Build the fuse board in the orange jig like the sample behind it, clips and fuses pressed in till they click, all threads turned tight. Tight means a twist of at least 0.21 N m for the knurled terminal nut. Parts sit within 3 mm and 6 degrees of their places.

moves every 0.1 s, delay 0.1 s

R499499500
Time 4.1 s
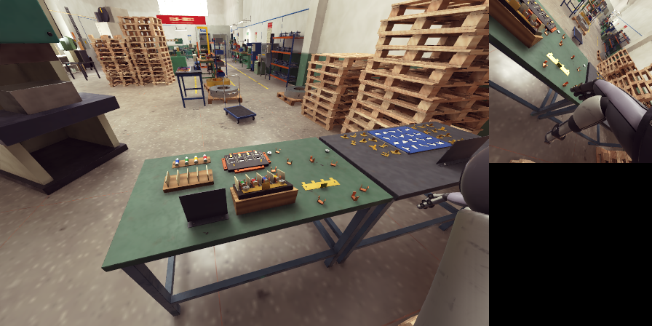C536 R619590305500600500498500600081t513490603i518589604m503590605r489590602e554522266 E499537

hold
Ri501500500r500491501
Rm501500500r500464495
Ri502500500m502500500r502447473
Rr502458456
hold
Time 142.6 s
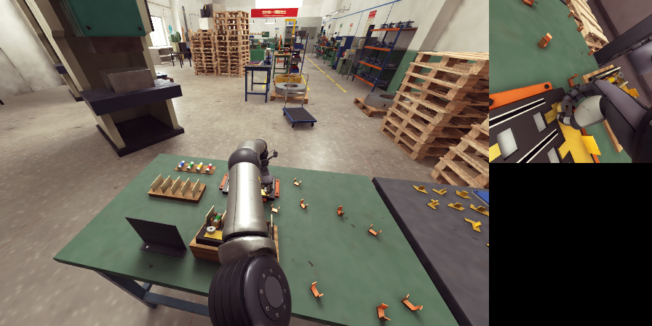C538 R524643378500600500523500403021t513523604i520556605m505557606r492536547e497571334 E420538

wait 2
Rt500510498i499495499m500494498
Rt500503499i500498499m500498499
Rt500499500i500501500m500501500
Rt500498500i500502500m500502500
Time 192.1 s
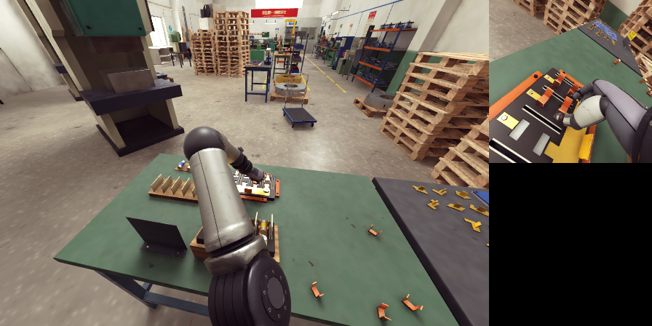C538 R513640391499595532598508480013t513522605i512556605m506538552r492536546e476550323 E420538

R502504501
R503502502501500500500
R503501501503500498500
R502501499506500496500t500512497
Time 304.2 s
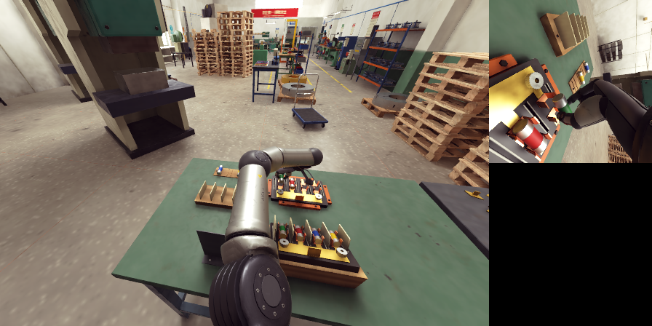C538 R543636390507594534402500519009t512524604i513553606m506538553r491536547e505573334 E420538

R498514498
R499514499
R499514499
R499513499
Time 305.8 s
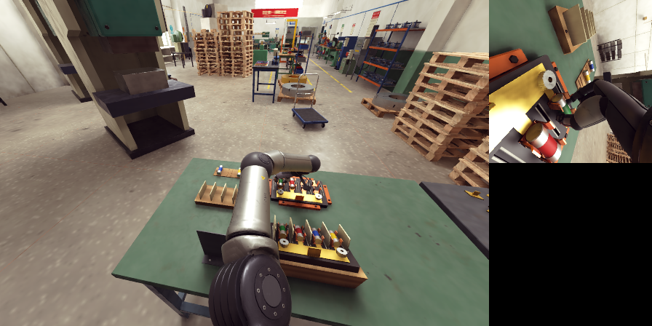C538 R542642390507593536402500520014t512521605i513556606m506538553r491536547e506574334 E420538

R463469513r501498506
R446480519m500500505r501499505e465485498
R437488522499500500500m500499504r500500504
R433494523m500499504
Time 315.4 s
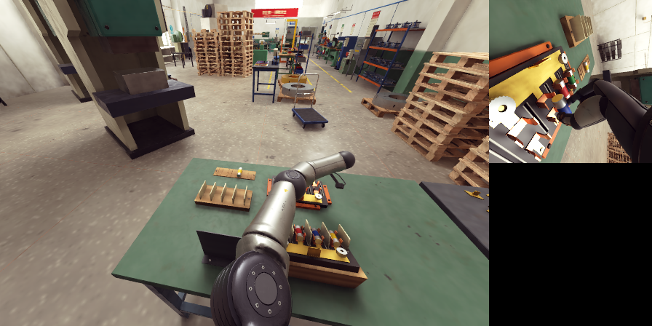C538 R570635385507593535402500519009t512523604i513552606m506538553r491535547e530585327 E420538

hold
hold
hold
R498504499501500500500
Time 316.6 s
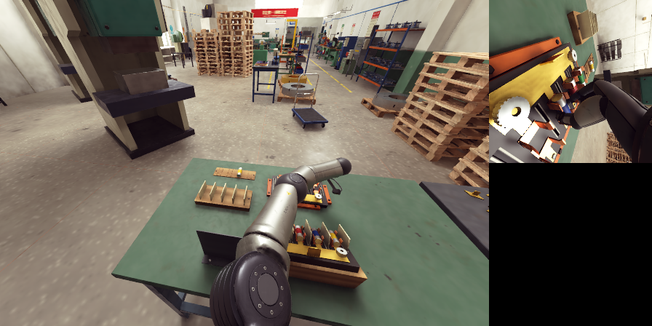C538 R570643385507593536402500519009t514523605i514552606m506538553r491536546e531587327 E420538

hold
hold
R499499499t500508498i500492497
Rt501500500i500500501
R499498499t500499500i500502500
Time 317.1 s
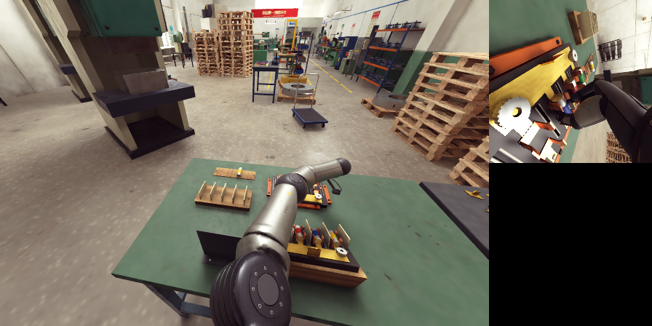C538 R570643385507593536402500519010t513522605i513552606m506538553r491536546e531588327 E420538

R499495499t500497500i500502500
R498482499t500496500i500503499
R495469500t500493500i500510499m500499502r500499502
R480465506t500494500i500510499m500499505r500499504
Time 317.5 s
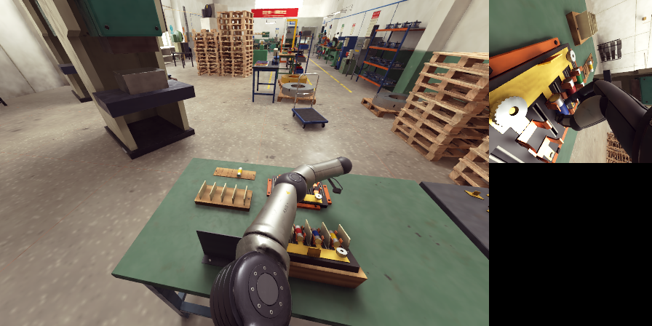C538 R569640385507593536402500519015t513519605i513555606m506538553r491536547e530587327 E420538

R463469513t499497500r500499504
R446480519i499502500m499500505r500499505
R437488522m499500505r500499504
R433493523499499500500r500499504
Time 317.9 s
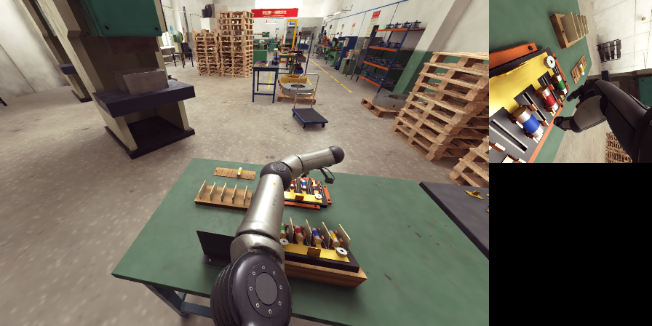C538 R558631390507593536402500519023t513514605i513564606m505537559r491535552e520581331 E420538

R432495523
R432496523
R432496523
R432496523499500500500
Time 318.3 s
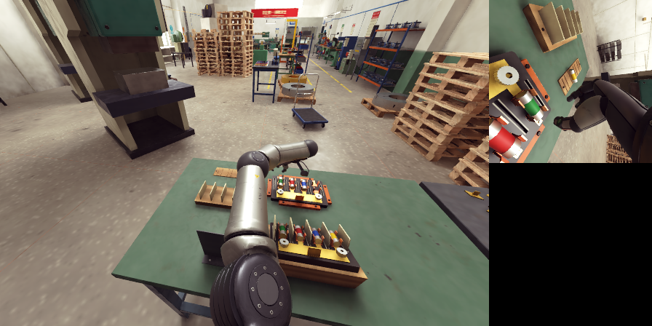C538 R536630398507593535402500519023t512514605i513564606m505537562r491534555e504573334 E420538

R432495524499499500500
R432495524
R432495524
R432495524
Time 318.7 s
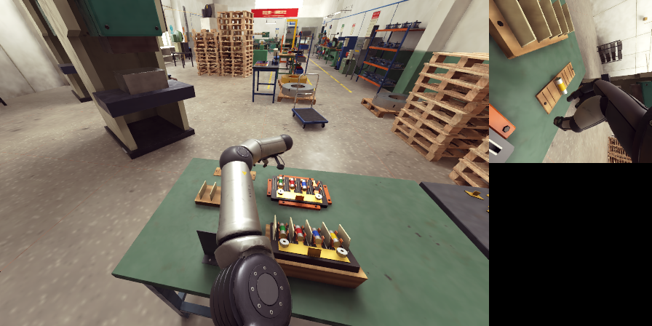C538 R514629406506594534402500518023t512514605i513564606m505537562r491534555e492569333 E420538

R435497522
R450507517
R468516510500500501500
R485516504
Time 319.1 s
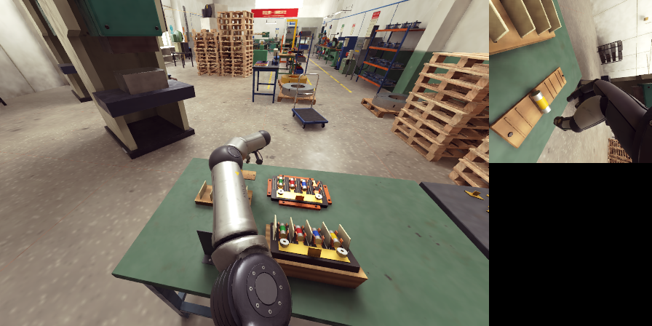C538 R494629413507594534402500518023t512514605i513564606m505537562r491534555e486568332 E420538

R495510501
hold
hold
hold
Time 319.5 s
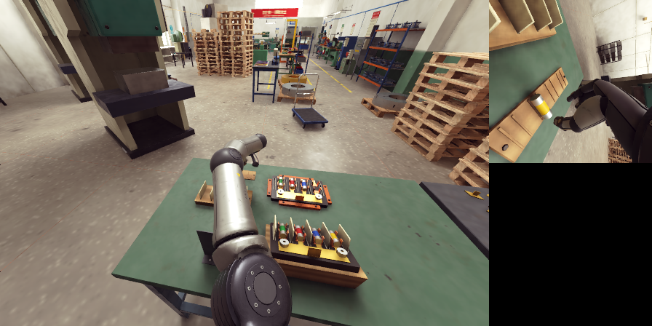C538 R492633414506594534402499518023t512514605i513564606m505537562r491534555e486570332 E420538

hold
hold
hold
R501499498
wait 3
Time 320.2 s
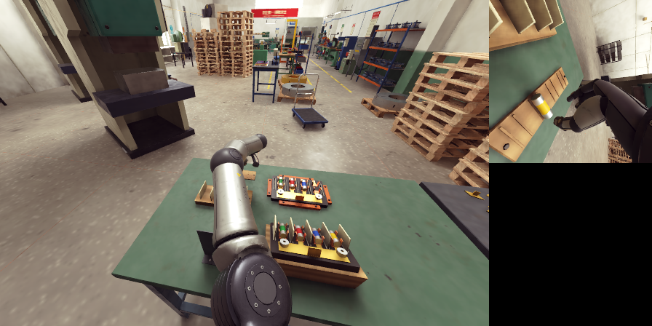C538 R492633414506594534402499518023t512514605i513564606m505537562r491534555e486570332 E420538

R500510498
R501520498
R501528498
R501530498
R500527498500499499500
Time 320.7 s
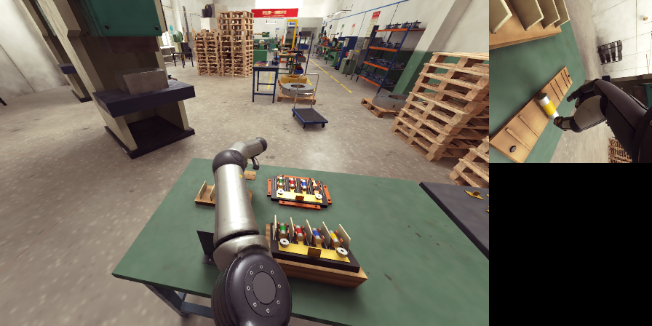C538 R492639414506594534402499518023t512514605i513564606m505537562r491534555e488572333 E420538

R499522498
R499513499
R500505499500500500500
hold
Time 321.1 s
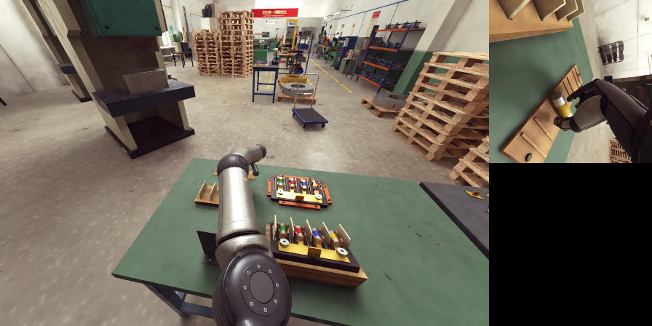C538 R492647414506594534401500517023t512514605i513564606m505537562r491534555e490576334 E420538

R500499498
hold
hold
R499499499t500506500i500494500
hold
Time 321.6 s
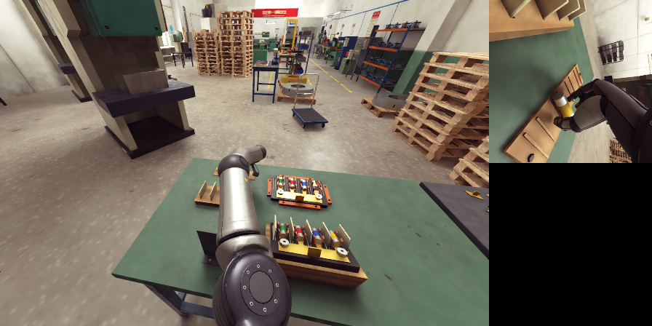C538 R493647414506594534402500517023t512515605i513564606m505537562r491534555e490576334 E420538

Rt500505500i500493500
Rt500505500i500493500
Rt500505500i500493500
Rt500505500
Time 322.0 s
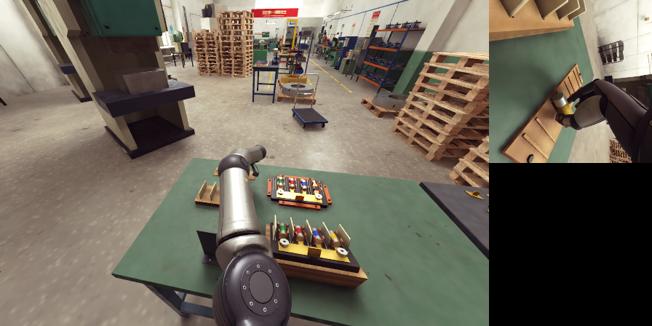C538 R492647414506594534402500517012t513521605i513556606m505537562r491534555e490576334 E420538

Rt500505500i500499499
Rt500503499i501493498
Rt501508497i502487496m500500499r500500499
Rt501513496i503482495m500500497r500500497
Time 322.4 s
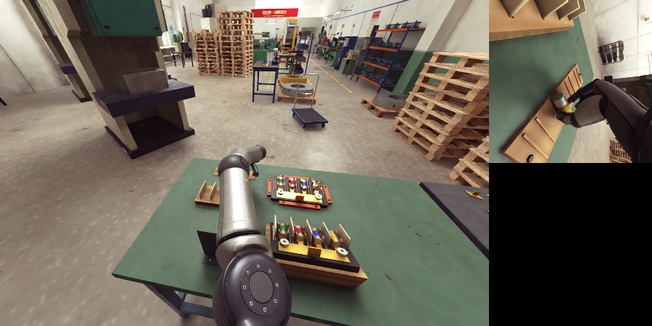C538 R492647414506594534402500517009t513524605i513555606m505537562r491534555e490576334 E420538

Rt501515495i503483494
Rm500500497
Rm500500497r500500498
Rr500500498
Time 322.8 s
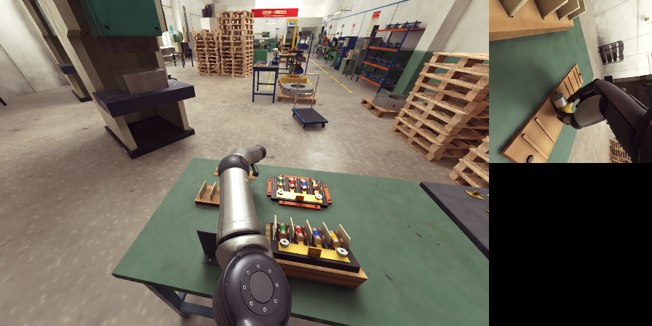C538 R492647414506594534402500517008t513524604i513553606m505537559r491534552e491576334 E420538

Rm500500497r500500498
hold
R500496498m500500498r500501498
R500482498m500500498
R500466498
R499455499t502514496i502484495m500501498r500501498
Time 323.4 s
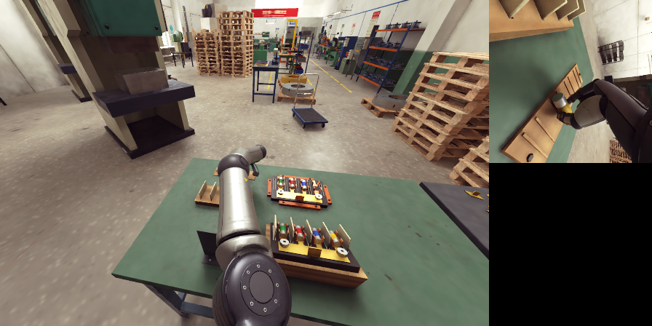C538 R493646414506594534402500517008t513524604i513553606m505537555r491535549e490575333 E420538

R499456498e489484497
R499469499e494490498
R500483499e496498499
Re500501500
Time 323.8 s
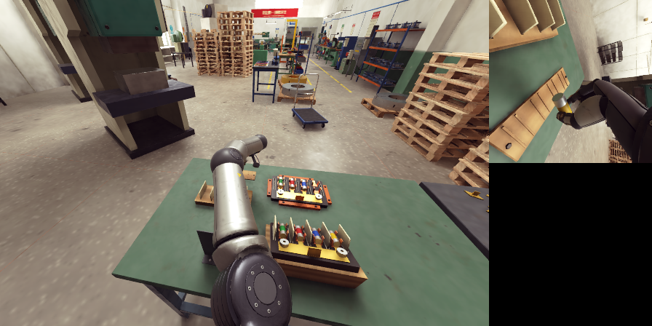C538 R492633414506594534402500517009t513524604i513553606m505538553r491536547e486570332 E420538

hold
hold
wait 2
B499500500
B494501500
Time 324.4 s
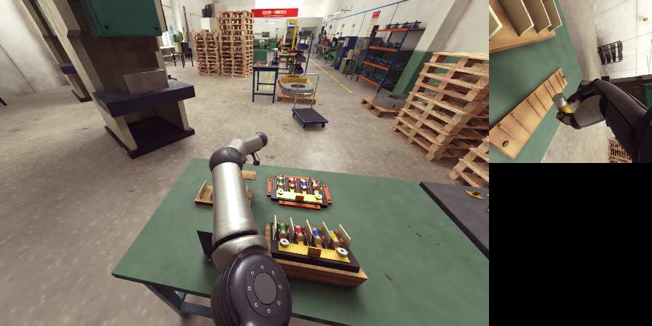C538 R492631414506594534402500517009t513524604i513553606m505538553r491536547e486569332 E420538

B486502500
B475504500
B464506499
B454508499
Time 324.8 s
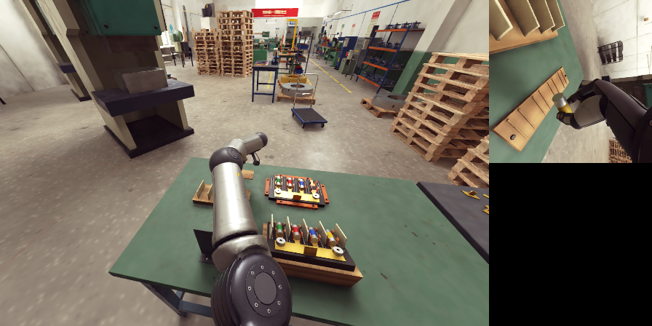C538 R493632414506594534402500517009t513524604i513553606m505538553r491536547e487569332 E420538

B446510499
B440511499
B435511499
B432511499
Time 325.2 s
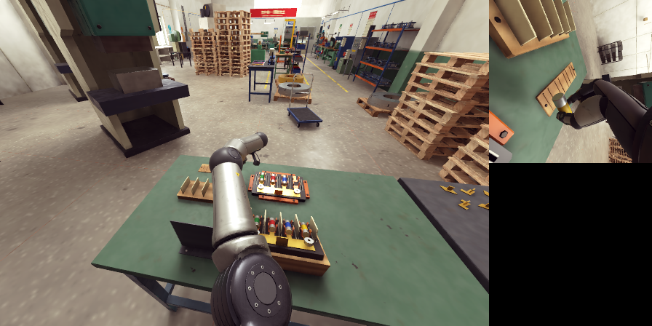C538 R493631414506594534402500517009t513524604i513553606m505538553r491536547e486569332 E420538

B430512499
B431512499
B433512499
B436511499
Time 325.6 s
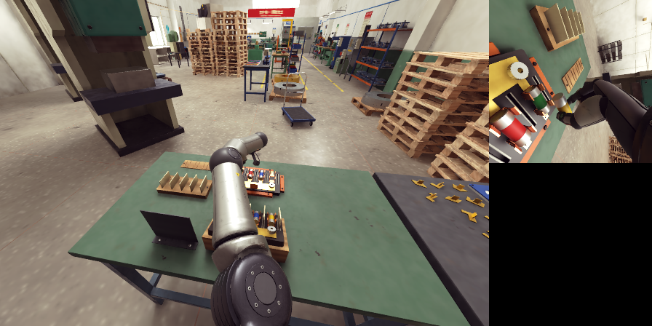C538 R492631414506594534402500517009t513524604i513553606m505538553r491536547e485569332 E420538

B441510499
B449508499
B457507499
R497500499 B466506500
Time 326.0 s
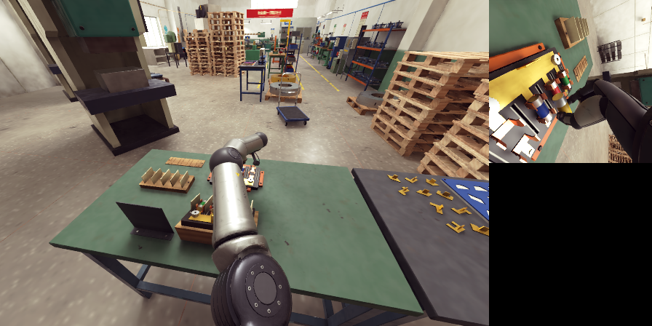C538 R492631414506594534402500517009t513524604i513553606m505538553r491536547e485569333 E420538

B476504500
B488502500
hold
hold
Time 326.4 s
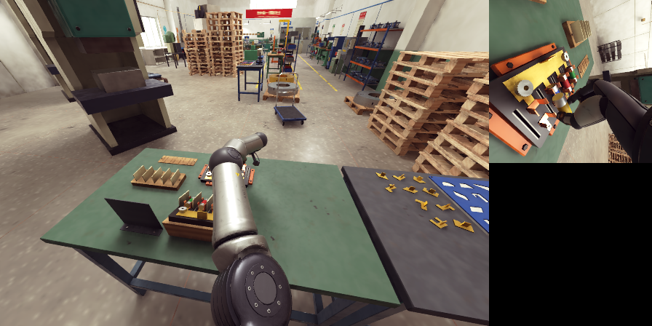C538 R492631414506594534402500517009t513524604i513553606m505538553r491536547e484569333 E420538

hold
hold
hold
hold
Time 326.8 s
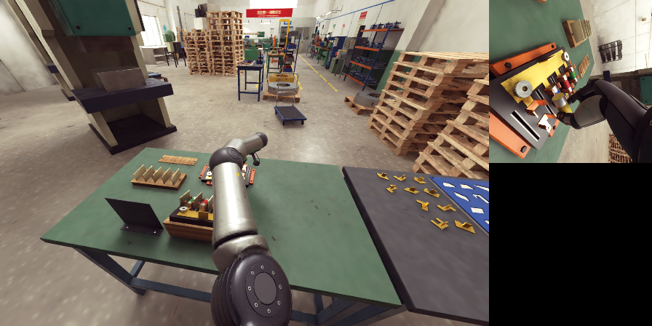C538 R493631414506594534402500517009t513524604i513553606m505538553r491536547e486569332 E420538

hold
hold
R507499499
R513501500501500500500
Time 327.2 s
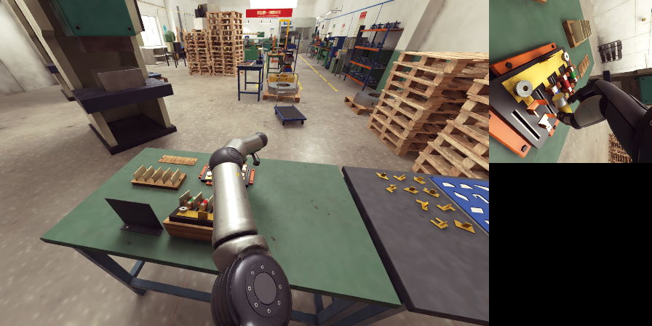C538 R492631414506594534402500517009t513524604i513553606m505538553r491536547e486569332 E420538

R513507500
R507513500
R502512499
hold
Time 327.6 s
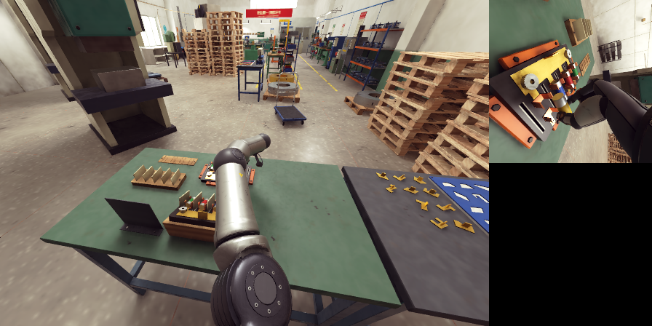C538 R496634414506594534401500517009t513524604i513553606m505538553r491536547e488571333 E420538

hold
hold
hold
Rt500515496
hold
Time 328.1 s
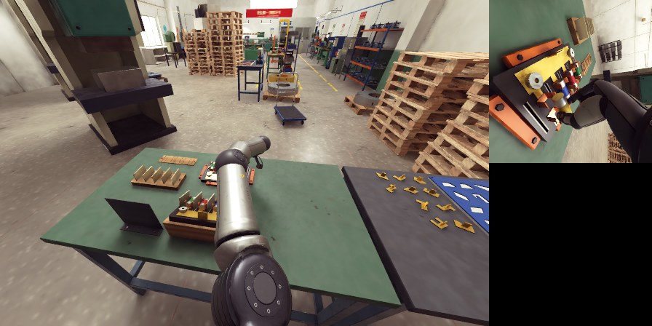C538 R496635414506594535402500517009t513524604i513553606m505538553r491536547e489571333 E420538

hold
hold
R500504499501500500500
R499510500502500499500
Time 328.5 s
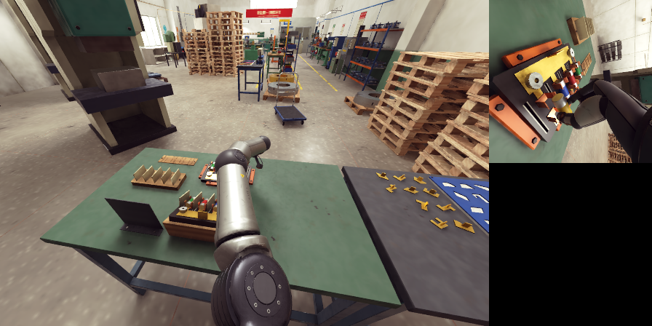C538 R496635414506594535402500517009t512524605i513553606m505538553r491536547e489571333 E420538

R500514500
R499514500
R499514499
R500513498
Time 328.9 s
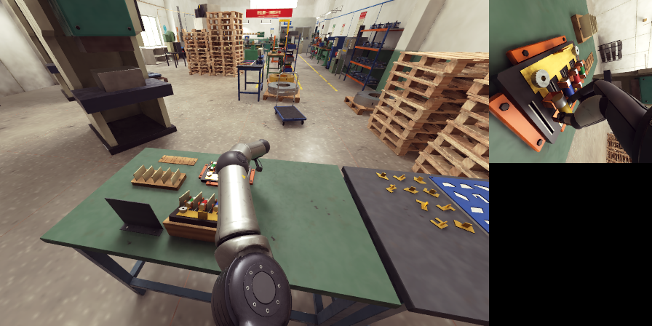C538 R496640415507593536401500517009t512524605i513553606m505538553r491536547e490573333 E420538

R500509498
hold
hold
hold
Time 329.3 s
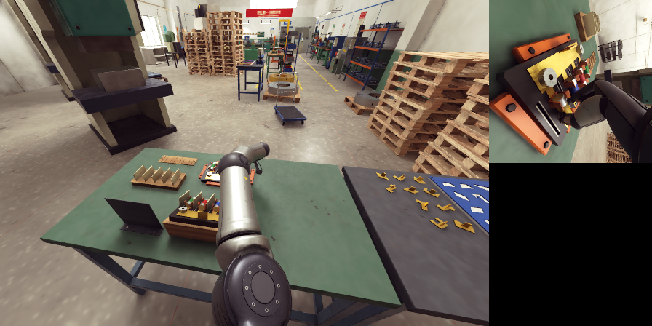C538 R496643415507593536402500517009t512524605i513552606m505538553r491536547e491574334 E420538

hold
hold
R499499499
Rt502515496
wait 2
Rt501508498i501492498
Rt499500500i500501500
R499498499t500499500i500501500
R499495499t500498500i500502500
R498482499t500498500
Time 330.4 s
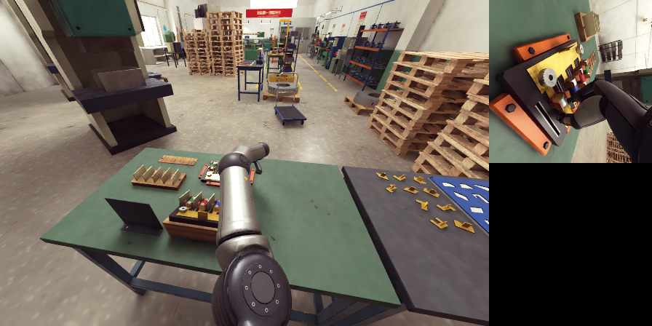C538 R496643415507593536402500517011t512522605i513554606m505538553r491536547e491575334 E420538

R495468497
R479462494500501501500t500500499i500502500m500500501r500499501
R461465490t501502500i500501500m500501503r500499504e463479489
R443475488499502501500m500500504r500498505
